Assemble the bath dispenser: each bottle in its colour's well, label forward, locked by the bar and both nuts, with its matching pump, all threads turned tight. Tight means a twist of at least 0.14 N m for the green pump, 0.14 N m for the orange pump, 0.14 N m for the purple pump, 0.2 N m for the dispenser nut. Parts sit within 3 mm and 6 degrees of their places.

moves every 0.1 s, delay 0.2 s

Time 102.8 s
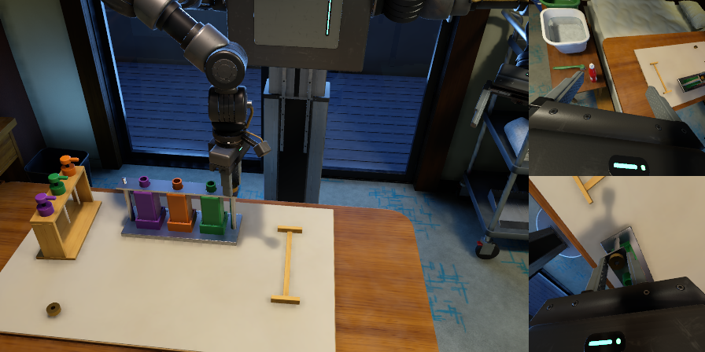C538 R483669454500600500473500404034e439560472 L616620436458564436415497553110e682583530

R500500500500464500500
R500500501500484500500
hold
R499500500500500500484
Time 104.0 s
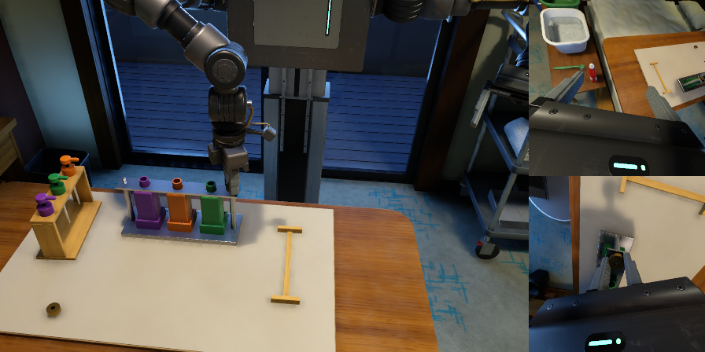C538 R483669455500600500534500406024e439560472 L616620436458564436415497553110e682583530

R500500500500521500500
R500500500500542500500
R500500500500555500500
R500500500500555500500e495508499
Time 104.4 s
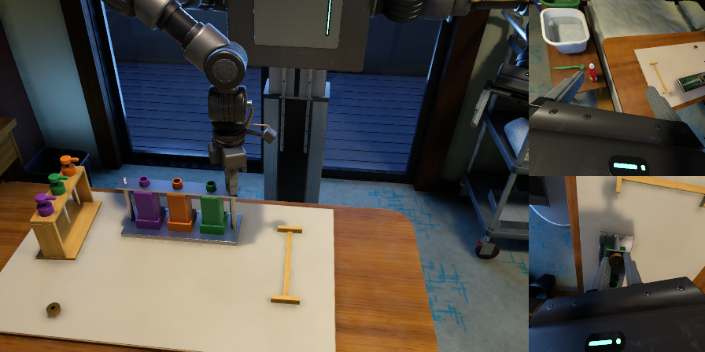C538 R483669455500600500518500402024e439560472 L616620436458564436415497553110e682583530

R500500500500556500500
R500500500500556500500
R500500500500555500500
R500500500500556500500e494506500
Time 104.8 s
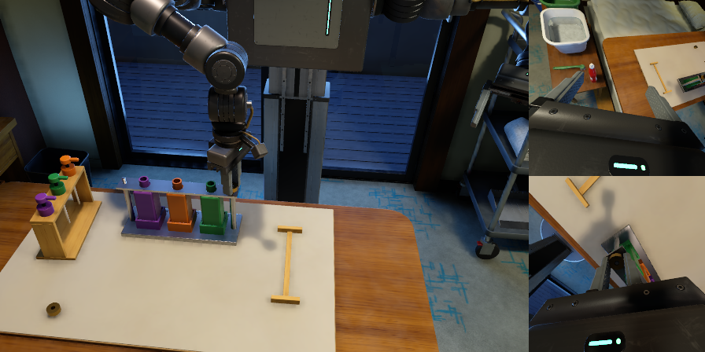C538 R483669455500600500438500422024e435565471 L616620436458564436415497553110e682583530

R500500500499556500500
R500500500499556500500
R500500500500556500500
R500500500500555500500
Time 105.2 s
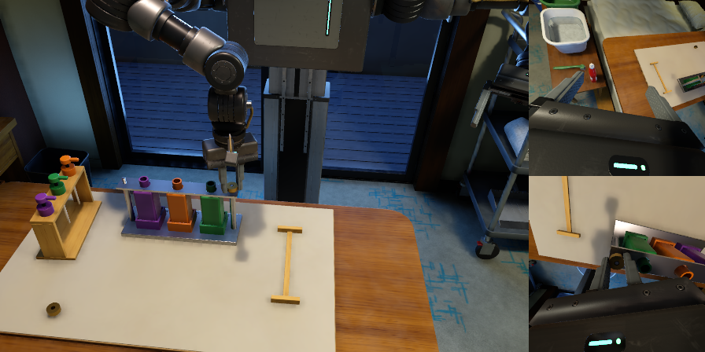C538 R483669455500600500401500487024e433569471 L616620436458564436415497553110e682583530

R500500500500555500500e496506500
R500500500500556500500
R500500500500556500500
R500500500500555500500
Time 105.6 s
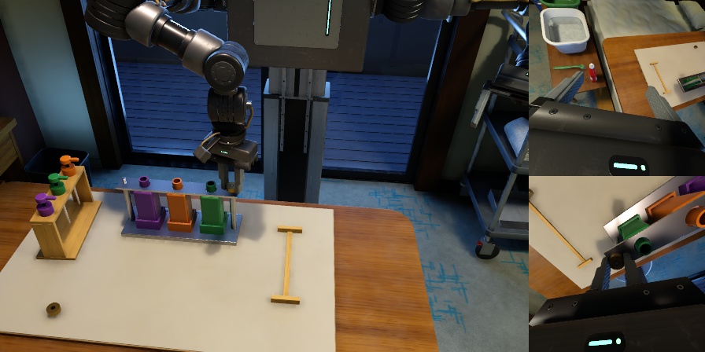C538 R483669455500600500414500550024e432571471 L616620436458564436415497553110e682583530

R500500500500556500500
R500500500500556500500e498503500
R500500500500555500500e502495500
R500500500500554500500
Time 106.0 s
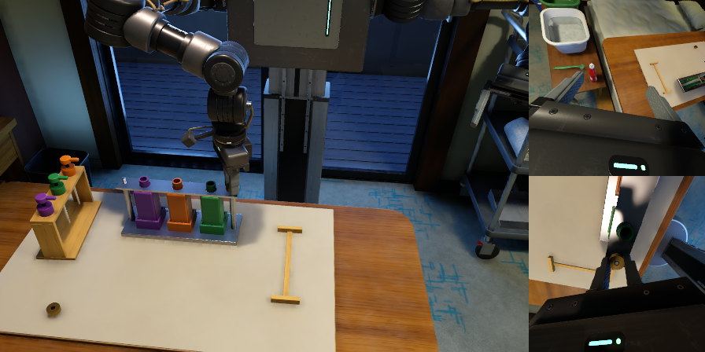C538 R484669455500600500482500598024e430575471 L616620436458564436415497553110e682584530

R500500500500545500500
R500500500500535500500e499502500
R500500500500529500500
R500500500500527501500e501495500
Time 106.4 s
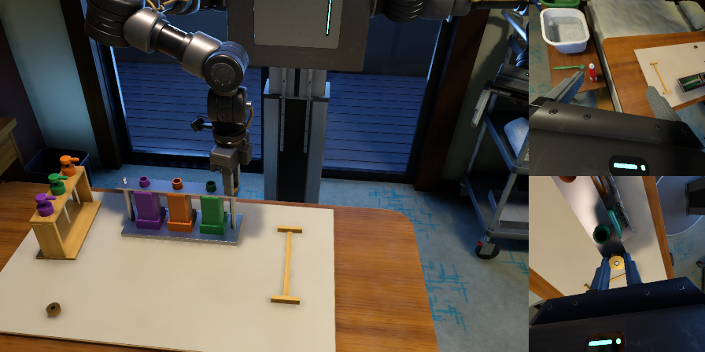C538 R484669455500600500543500590024e430575471 L616620436458564436415497553110e682583530

R500500501500527500500e503493500
R500500501500527500500
R500500501500518500500
R500500501500509500500
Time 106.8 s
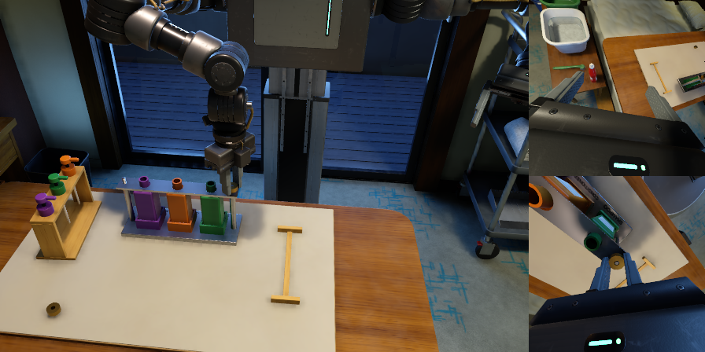C538 R484669454500600500571500570025e431574471 L616620436458564436415497553110e682583530

hold
hold
R500500500500501500511
hold
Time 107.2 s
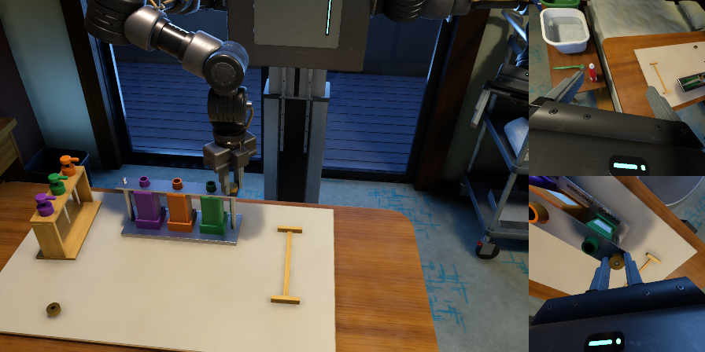C538 R483669455500600500576500565025e431574471 L616620436458564436415497553110e682583530

hold
hold
R500499500
R499496500
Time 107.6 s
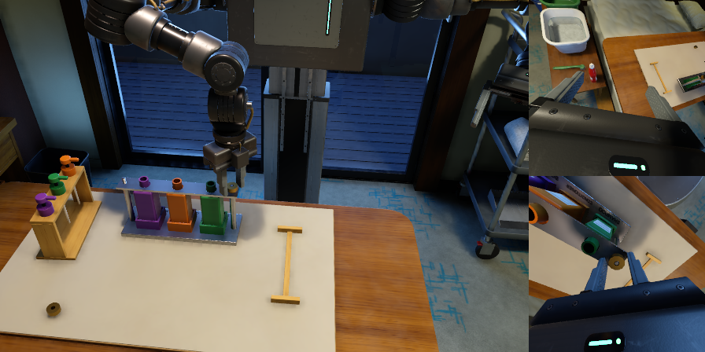C538 R484669455500600500577500564036e431574471 L616620436458564436415497553110e682583530

R497491499500498500500
R491485496501494501500
R483482492502489502514
R472483485503482503500
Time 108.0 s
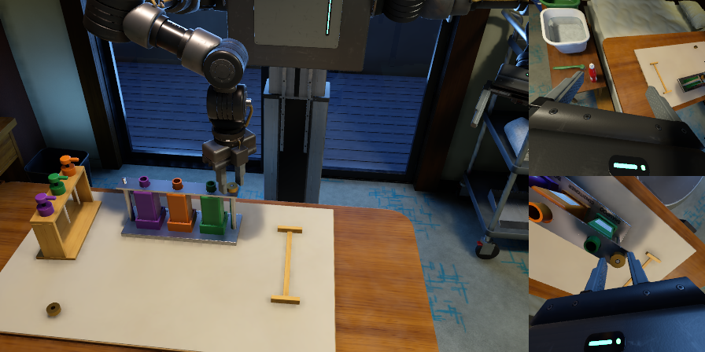C538 R482666454499600500574500567036e430572472 L616620436458564436415497553110e682583530

R462487480504476504500
R455495476504471506500e496486505
R451503474503468507500e499491503
R451511472502467507500e501499500
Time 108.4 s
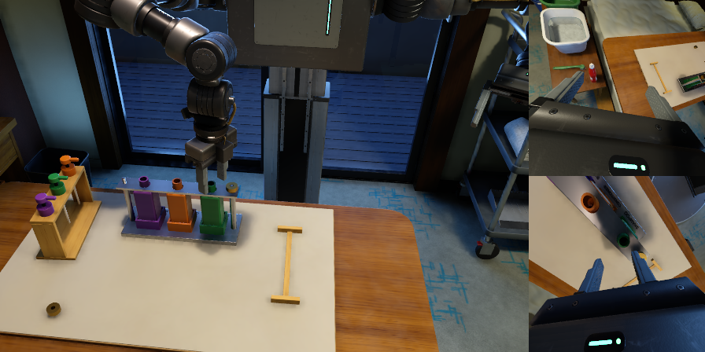C538 R471661448495600504556500583050e428567473 L616620436458564436415497553110e682583530

R450517472502467507500e500504499
R450520472501468508500
R450522471500467508500e496515498
R451523471499467508500e488524500
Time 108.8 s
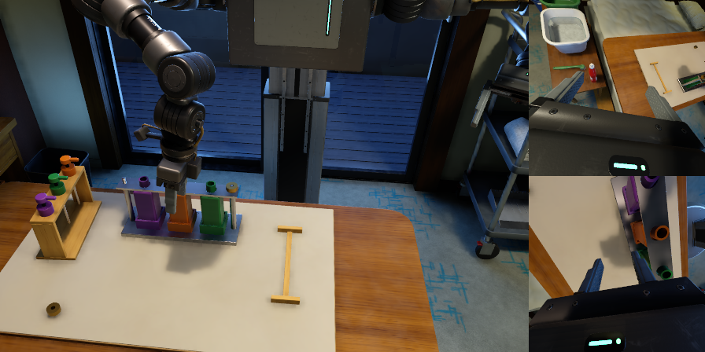C538 R450667435483598501509500600050e427567474 L616620436458564436415497553110e682583530

R452523471498468507500e483527502
R452523471497468507500e480529504
R452522470497468507500e476530508
R453523470496468507500e473533511
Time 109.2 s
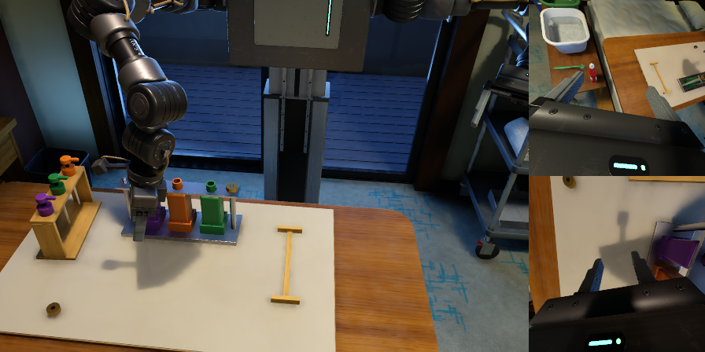C538 R431675423475596490465501594050e422576474 L616620436458564436415497553110e682583530

R453523471495468507500e472532513
R454523470494468506500e473530515 Le500500499
R454521470494468505500e477527514
R459519472494471504500e482524513
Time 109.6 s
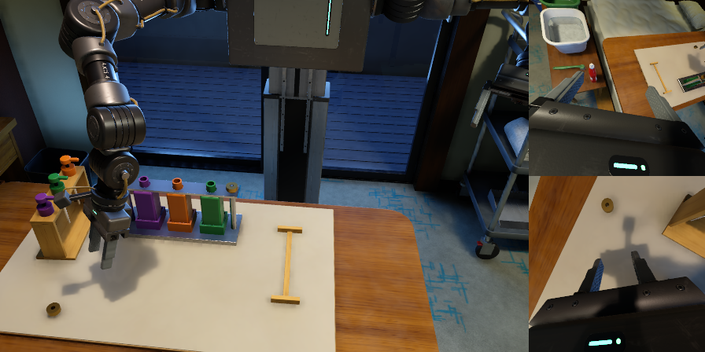C538 R415683412474594476433500574050e414586477 L616620436458564436415497553110e682583530

R465517477494475504500e486525510
R475513483495481503500
R484509489497488502500
R494504494498494500500
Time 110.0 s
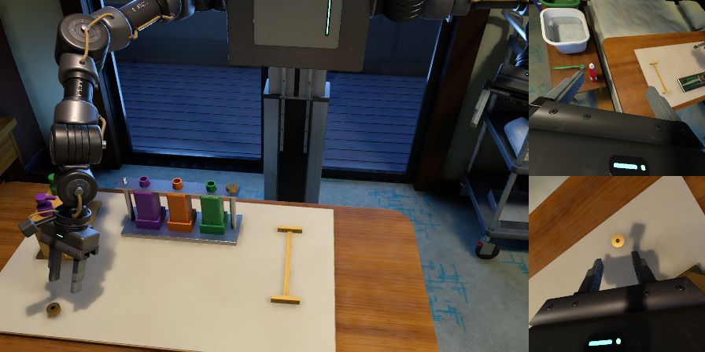C538 R399691402481590462410500544050e407596481 L616620436458564436415497553110e682583530

hold
R500500499499499500500
R500500500
hold
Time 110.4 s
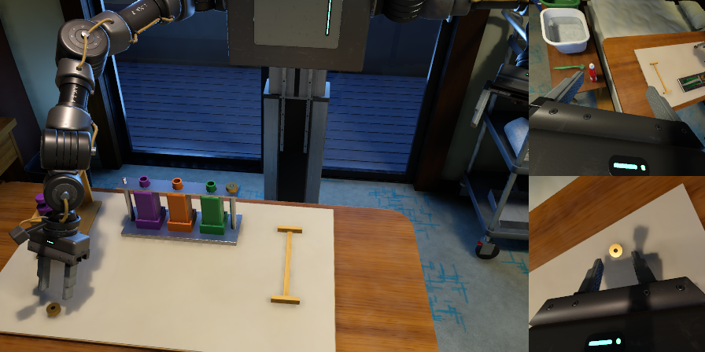C538 R397692399484589458407500537050e406599482 L616620436458564436415497553110e682583530

R500501500500500500492
R500503498
R499507497
R498511495
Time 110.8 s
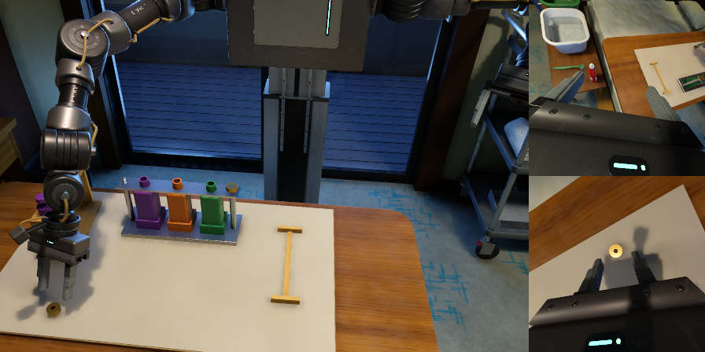C538 R397692399484589458407500537050e406599483 L616620436458564436415497553110e682583530

R498514493
R498514492
R498513493
R498509495
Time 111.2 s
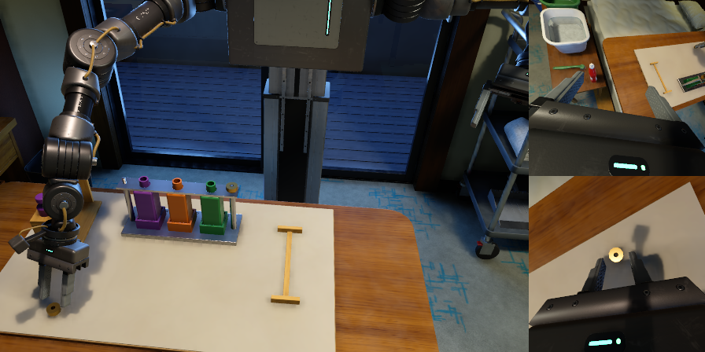C538 R396697397484589458407500537042e410603481 L616620436458564436415497553110e682583530

R499505497
hold
hold
hold
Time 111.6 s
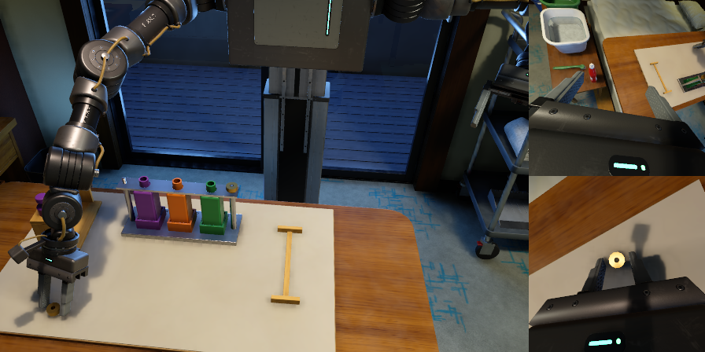C538 R395700395484589458407500537042e415608479 L616620436458564436415497553110e682583530

R500500500501500500476
hold
hold
hold
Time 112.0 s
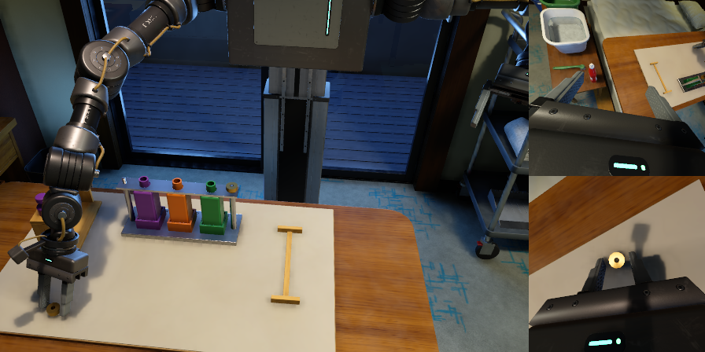C538 R395700395484590459407500537028e416608478 L616620436458564436415497553110e682583530

hold
hold
R500500501500500500492
hold
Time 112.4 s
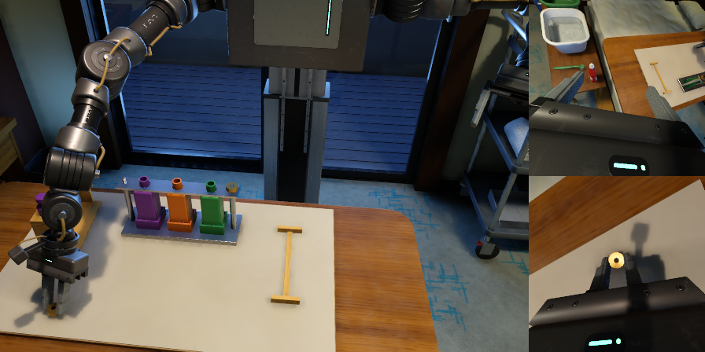C538 R395700395484590459407500537024e416608478 L616620436458564436415497553110e682583530

hold
hold
R500496500
R500490501
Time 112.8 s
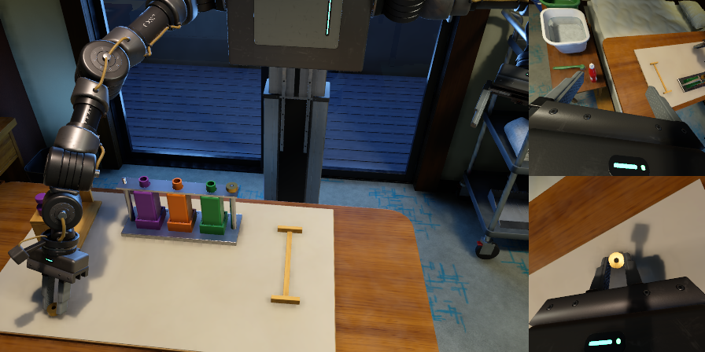C538 R395700395484590459407500537024e416608479 L616620436458564436415497553110e682583530

R501479504500499500500
R503470509
R505459514500498500500
R508453520500497500500
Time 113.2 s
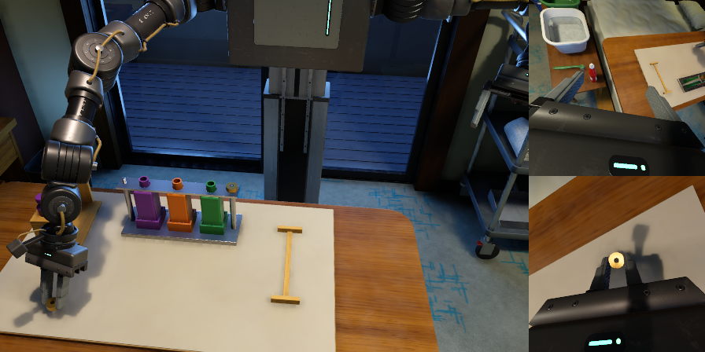C538 R396693397484590459407500536024e410601481 L616620436458564436415497553110e682583530

R511451526500496500500
R514454532500495500500
R516463539500494500500
R518473545501493499500e471474533
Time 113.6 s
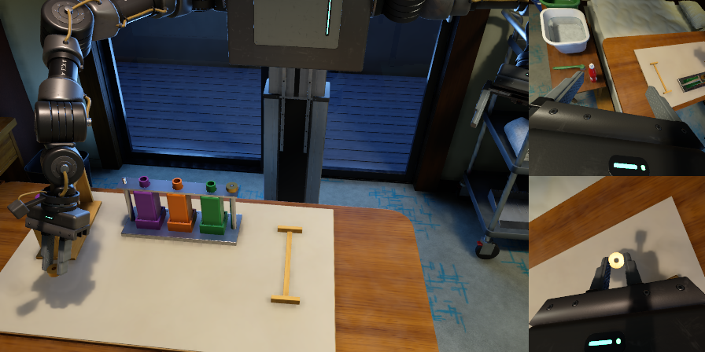C538 R399677404485589457405499532024e399589487 L616620436458564436415497553110e682583530

R520481550501492499500e473480534
R522486553501492499500e475484535
R523489556501491500500
R523490556501491500500
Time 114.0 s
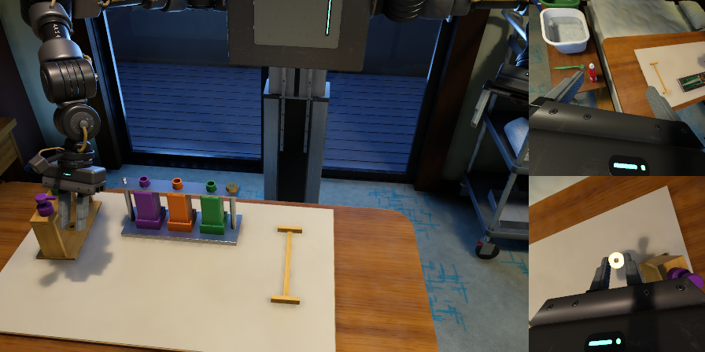C538 R407666425490589456402500521024e384577503 L616620436458564436415497553110e682583530

R523491556501491500500
R522492555500492499500
R520495549500493499500
R517499543501494500500e491499519
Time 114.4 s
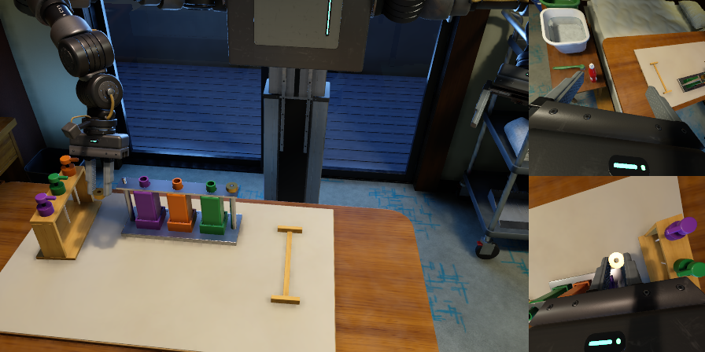C538 R415662447495589455400500510024e376575516 L616620436458564436415497553110e682583530

R513502530501495500500e496499510
R508504519501497500500
R504503509
hold
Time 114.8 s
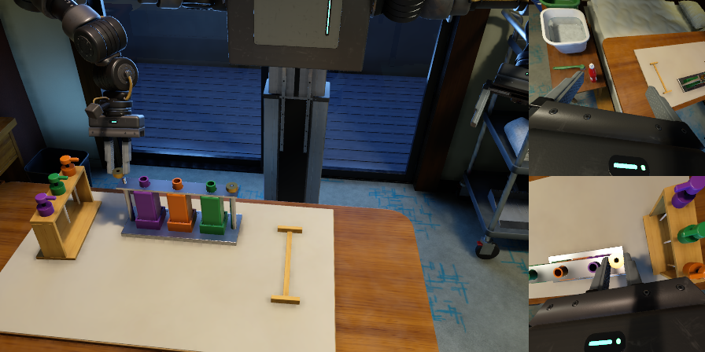C538 R420662460498589455400500503024e373575522 L616620436458564436415497553110e682584530

hold
hold
R500501500
R501502501
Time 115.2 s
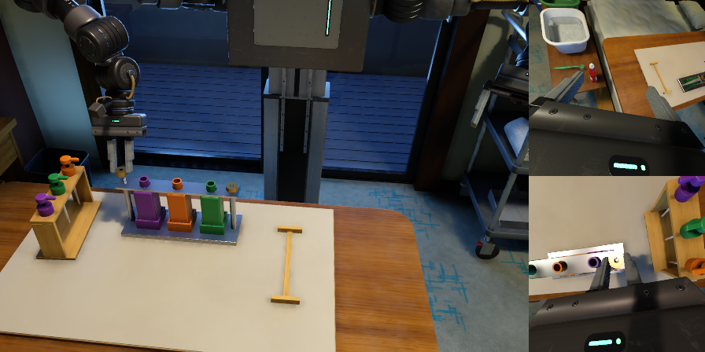C538 R420662461499589455400500503024e373575522 L616620436458564436415497553110e682584530

R501504501
R500505501
R500506501
R500506501
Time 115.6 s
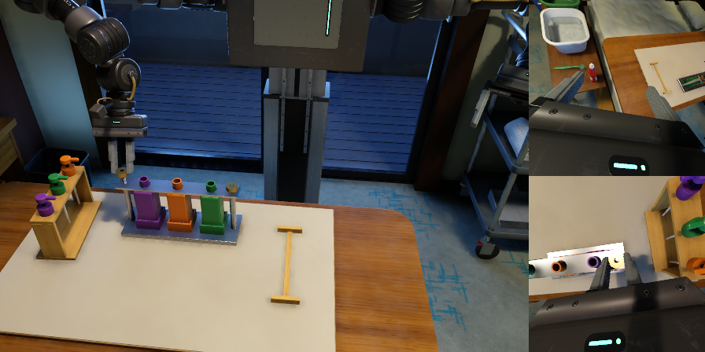C538 R421663461499589455400500503024e373576522 L616620436458564436415497553110e682584530

R500505501
R500506501
R500506501
R500504501
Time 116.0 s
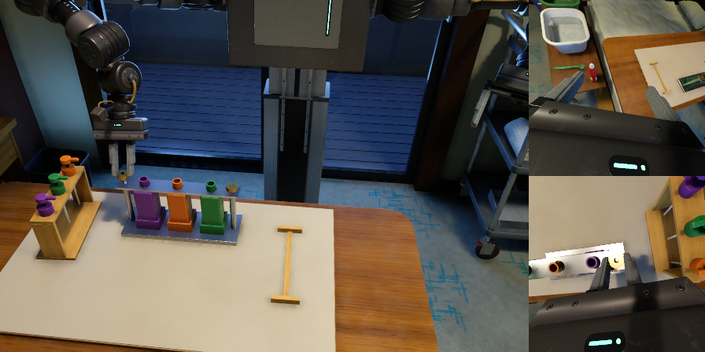C538 R421666461499589455400500503024e373578522 L616620436458564436415497553110e682584530

R500503501
hold
hold
hold
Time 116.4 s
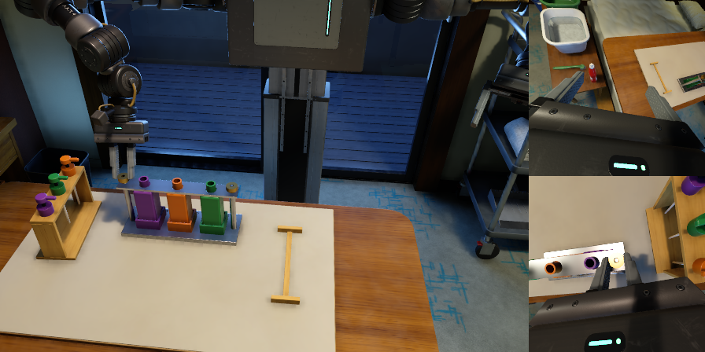C538 R421667461499589455400500503024e373578521 L616620436458564436415497553110e682584530

R499501501500508500500
R499501501500516500500e509501480
R500502501501521500500
R500502501501522500500
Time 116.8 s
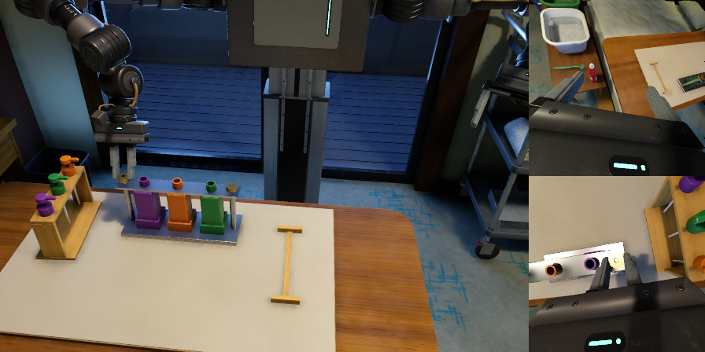C538 R421667461494589455401500512024e375578518 L616620436458564436415497553110e682583530

R500502501500522500500
R500502501500522500500
R500502501501522500500e523488469
R500502501501520499510
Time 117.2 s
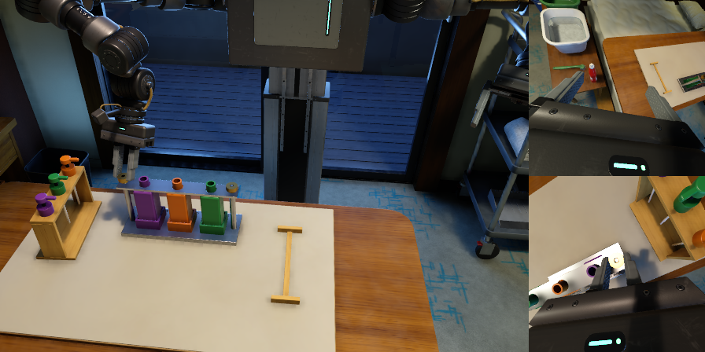C538 R421667461481589459409500541024e383575506 L616620436458564436415497553110e682583530

R500502501500514500500
Re508495492
R499501501
R499499500501497499500
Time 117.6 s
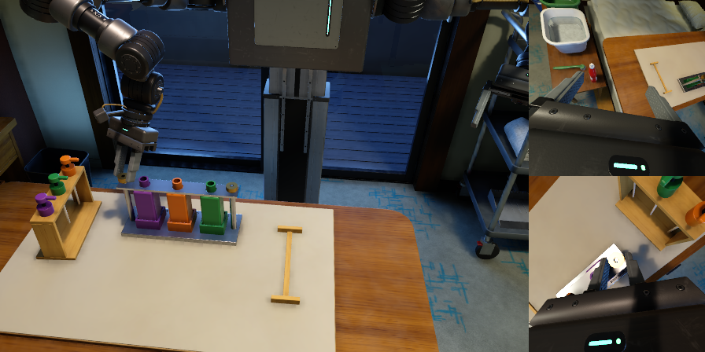C538 R421667462474589463419500558034e389573498 L616620436458564436415497553110e682584530

R500500501504484498500
R500500501507469496500
R500500501510458496500e466508549
R499500500511453496500
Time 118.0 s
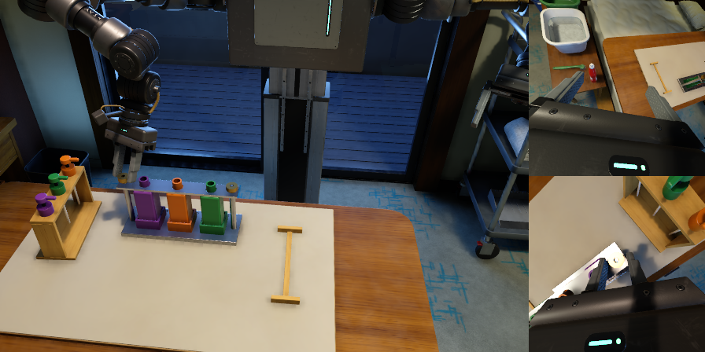C538 R421668462483592464409499541034e383574506 L617620436458564436415497553110e682584530

R500500499512450498500
R501501499513448501500e496497507
R501501499512448504500
R501500499511449505500
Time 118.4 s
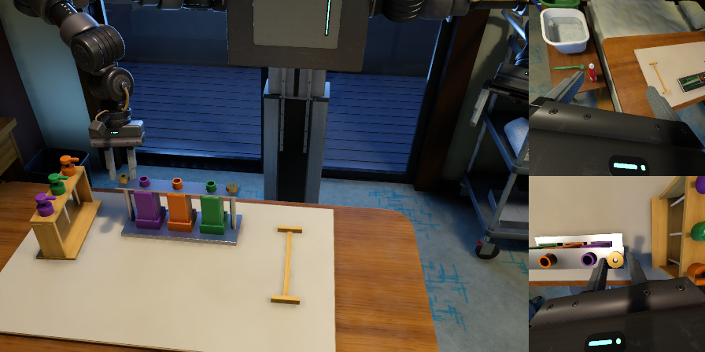C538 R421668462506597477403500475034e376576516 L616620436458564436415497553110e682584530

R500501501510449507500
R499501501509449509500
R500501500506449509500e518494475
R501500500504450507500
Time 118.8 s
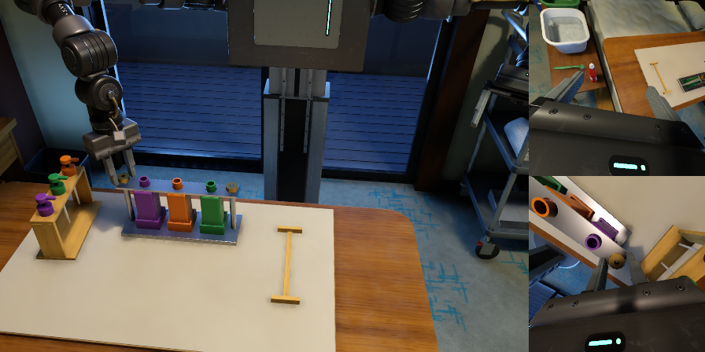C538 R421668462506600495442500418034e382572508 L616620436458564436415497553110e682583530

R500500500502449505500
R499500501500449503484
R499500501500461501500
R500500501500479500500
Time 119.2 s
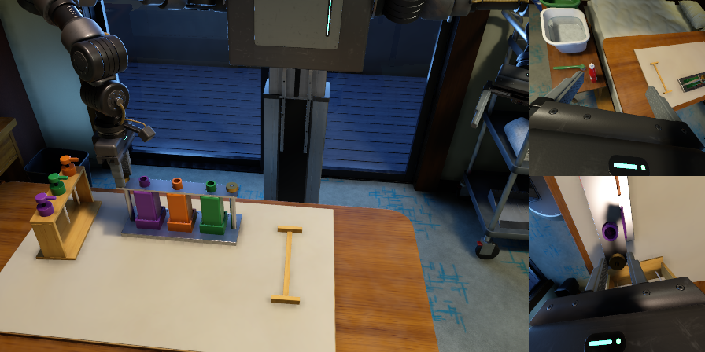C538 R421668462499600500499500400034e386571503 L617620436458564436415497553110e682584530

hold
hold
R500500501
R500500501500501500492
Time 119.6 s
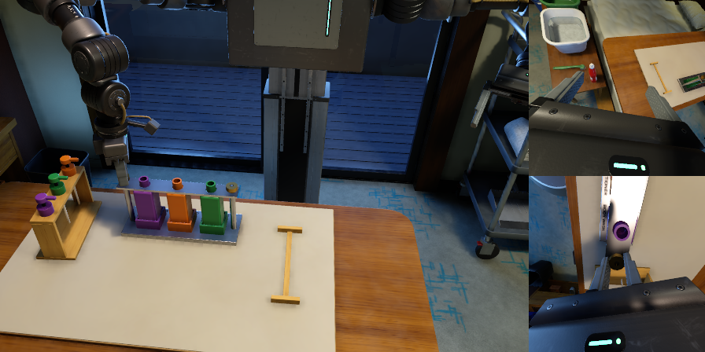C538 R421668461499600500526500403024e386570503 L616620436458564436415497553110e682584530

hold
hold
R500500501500523500500
R500500501500546500500
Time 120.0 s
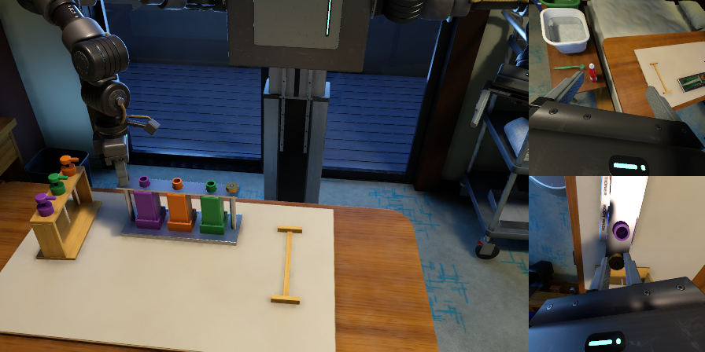C538 R421668461499600500525500403024e386570502 L616620436458564436415497553110e682584530

R500500501500559499500e497505502
R500500501499561499500
R500500501499560500500
R500500501499560500500
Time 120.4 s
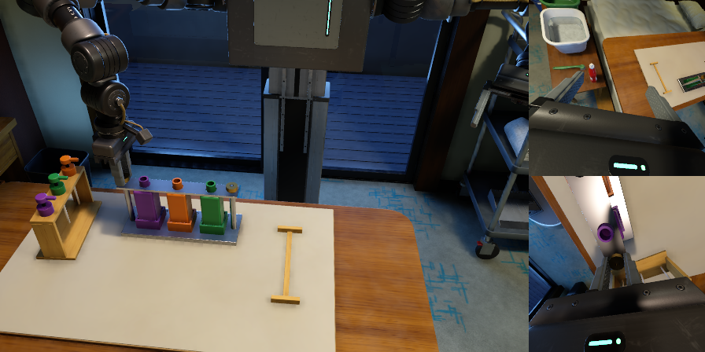C538 R421668461500600500468500405024e386572503 L616620436458564436415497553110e682584530

R500500501499560500500e498503502
R500500501499561500500
R500500501499560500500
R499500501499560500500
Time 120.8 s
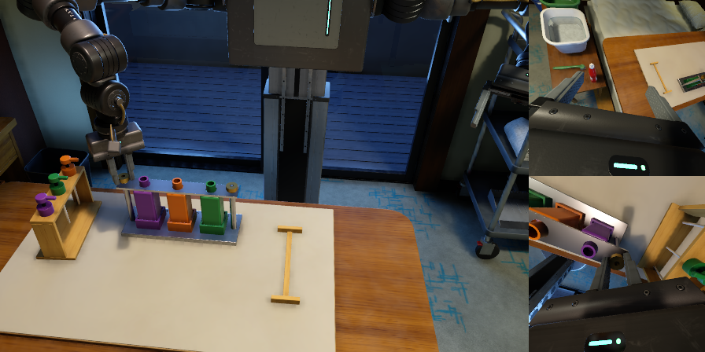C538 R421668462500600500409500459024e385574503 L616620436458564436415497553110e682583530

R499500501499560500500
R499500501500560500500e498503501
R499500501500559500500
R499500501500560500500e501500499
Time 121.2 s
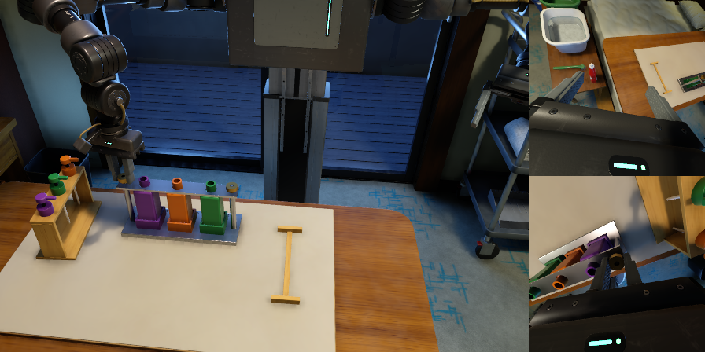C538 R421668462500600499408500539024e384576504 L616620436458564436415497553110e682584530

R499500501499561500500e502496499
R499500501499560500500
R499500501499559500500
R499500501499560500500e499503501
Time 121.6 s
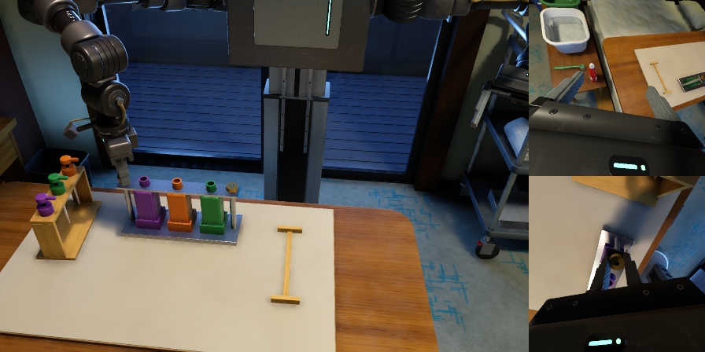C538 R421668461499600500466500594024e384576504 L616620436458564436415497553110e682583530

R499500501499561500500e500500500
R499500501499561500500e501493500
R499500501499560500500
R499500501499559500500
